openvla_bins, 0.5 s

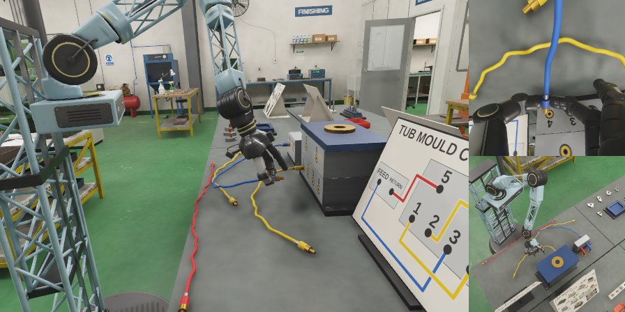R 126 78 964, 46 86 21, 23 -35 91, 10, tips 0 -20 156, 30 95 176, 0 13 159, -30 94 176. Camera 457, -5 -95 -30

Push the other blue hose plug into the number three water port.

165 135 168 125 68 127 0 128 128 128 128 128 128 128 128 128 128 128 128
